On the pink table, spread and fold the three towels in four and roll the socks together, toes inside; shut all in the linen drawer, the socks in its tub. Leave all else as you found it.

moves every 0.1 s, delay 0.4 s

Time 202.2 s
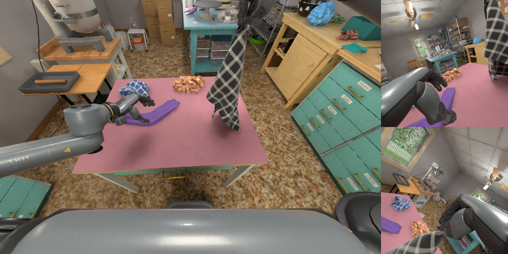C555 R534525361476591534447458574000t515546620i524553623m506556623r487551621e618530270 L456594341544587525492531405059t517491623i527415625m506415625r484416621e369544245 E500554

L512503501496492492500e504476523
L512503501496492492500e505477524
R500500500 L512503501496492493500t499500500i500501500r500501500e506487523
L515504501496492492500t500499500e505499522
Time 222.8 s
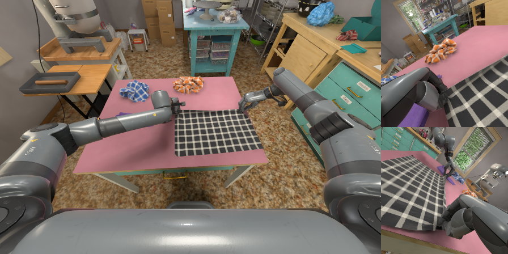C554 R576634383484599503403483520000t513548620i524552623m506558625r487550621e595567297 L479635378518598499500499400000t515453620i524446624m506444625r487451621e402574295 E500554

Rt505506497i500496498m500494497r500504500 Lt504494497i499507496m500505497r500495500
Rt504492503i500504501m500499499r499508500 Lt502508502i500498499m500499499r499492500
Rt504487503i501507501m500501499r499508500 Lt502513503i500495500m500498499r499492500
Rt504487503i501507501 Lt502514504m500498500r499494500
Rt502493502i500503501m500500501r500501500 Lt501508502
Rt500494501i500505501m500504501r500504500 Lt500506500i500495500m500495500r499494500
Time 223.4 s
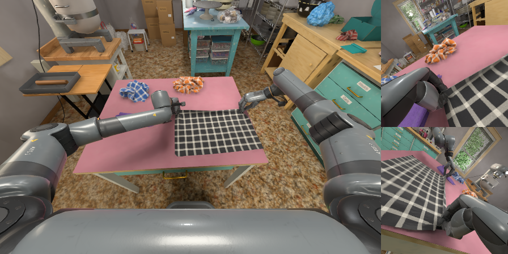C555 R576634383484599503403484520000t513547620i524552623m506559625r487553621e595567296 L479635378518598499500499400000t515453620i524445624m506443625r487448621e402574295 E500554

Rm500504500 Lt500503500m500496500
Ri500503500
Li500499500
Rr500501500
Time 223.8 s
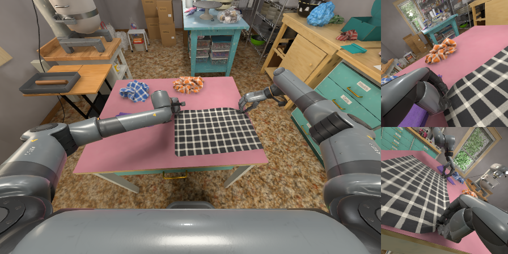C555 R576634383484599503403484520010t517533624i525560625m506559625r486559621e595567296 L479635378518598499500499400010t517467624i525441625m506441625r486441621e402574295 E500554

Rt500501500i500499500m500499500r500499500
Rt500496500i500504500m500504500r500504500 Lt500504500i500496500m500496500r500496500
hold
hold
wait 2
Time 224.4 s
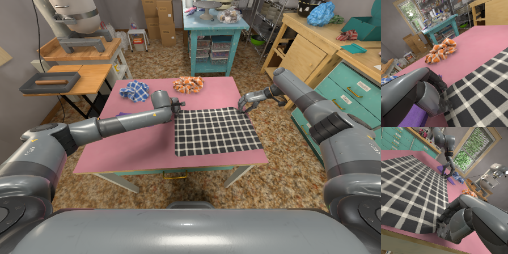C555 R576634383484599503403484520016t517530624i525563625m506563625r486563621e595567296 L479635378518598499500499400016t517470624i525437624m506437624r486436621e402574295 E500554

Rt500501500i500499500m500499500r500499500
Rt500496500i500504500m500504500r500504500 Lt500504500i500496500m500496500r500496500
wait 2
Rr500502500
Lm500499500
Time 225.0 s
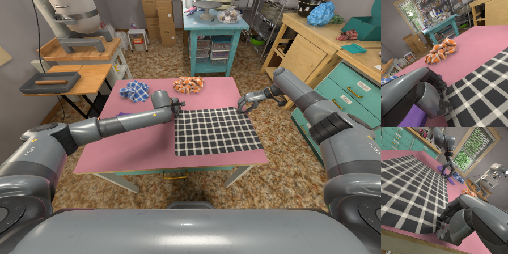C555 R576634383484599503403484520024t517527624i525567625m506567625r486567621e595567296 L479635378518598499500499400024t517474624i525433624m506433624r486432621e402574295 E500554

hold
hold
hold
hold
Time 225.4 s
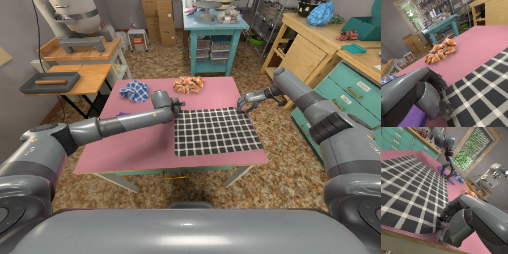C555 R576634383484599503403484520032t517523624i526571625m506571625r485571621e595567296 L479635378518598499500499400032t517477624i526429624m506429625r485429621e402574295 E500554

R500498501500502500500 L500498501500499501500
R500497502500505499500 L500497501501499502500
R500496502500508499500e513496490 L501495501501499503500
R500494502500511499500e517493488 L501494501500499503500
R500493503499513498500e516494487 L501493502501499504500
R499493503499513498500e514496488 L500493503501499504500
R499492504500514498500e514494489 L500492503501499504500
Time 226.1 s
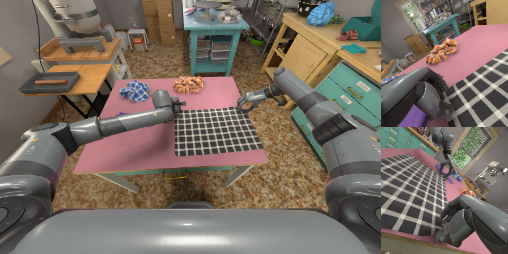C555 R576633383485599504405484527032t517523624i526571625m506571625r485571621e598566294 L479634378515599500501500400032t517477624i526429624m506429625r485429621e402574296 E500554

R500493504500514498500e513491489 L500492502501499505500
R500493503500514498500 L501492502501499505500
R499492504500514498500 L501493502500498504500
R500493504499512498500 L501494502500498504500
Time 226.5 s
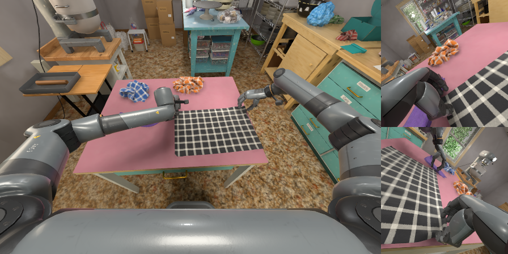C555 R576630385489599505412488546032t517523624i526571625m506571625r485572621e605563289 L479631380509600502503501400032t517477624i526429624m506429625r485429621e404573298 E500554

R500493503499510499500 L500494502501499503500
R499495502500508499500 L500495502501500502500
R499497501500506499500 L500497501500500502500
R499498501
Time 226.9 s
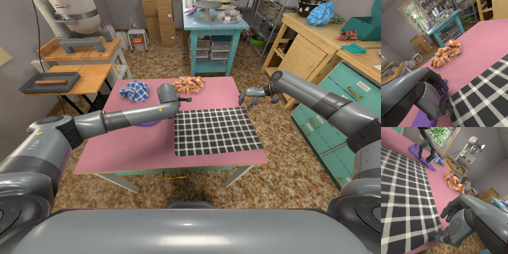C554 R576626387493600505423491563032t517523624i526571625m506571625r485572621e609559285 L479627381502600503505502400032t517477624i526429624m506429625r485429621e406571300 E500554

hold
hold
hold
R501500500500503499500 L500500500500499500500
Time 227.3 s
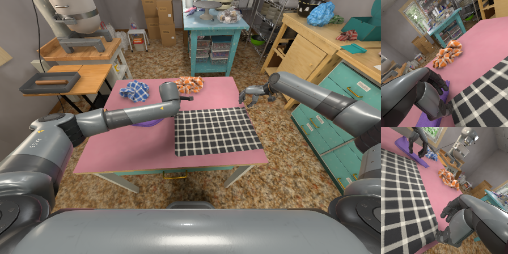C554 R576625387494600505429492570032t517523624i526571625m506571625r485572621e610557284 L479626381500600503506503400032t517477624i526429624m506429625r485429621e407570301 E500554

R501500500500506499500 L501500500500497500500
R500500501500509500500 L501500500500496500500
R501500502500512499500 L501501499500496500500
R500500502500515499500 L502502499500496500500
R500500502500516499500t500501500i500499500r500499500 L501503500500495500500i500501500m500501500r500501500
